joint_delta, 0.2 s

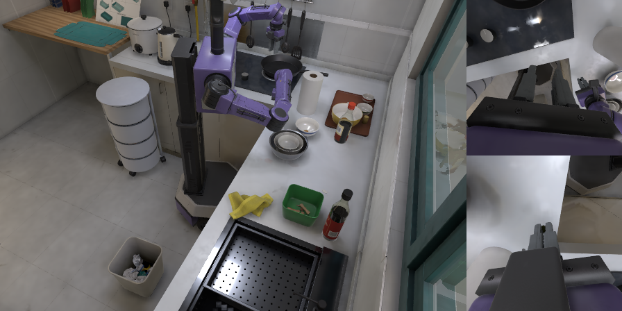R joints 70 9 96 99 32 117 -35, 384 70 844, 0 1 -100, -99 11 0, 7. L joints 155 85 56 132 -11 -139 -32, 330 311 1080, 0 0 -100, 71 -70 1, 30. Torso joints 714. Base. Camera 232 -1390 1899, -5 71 -70, 100 8 2

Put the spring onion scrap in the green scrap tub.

R513498509504506517494498 L500500500500499501500500 B500500500
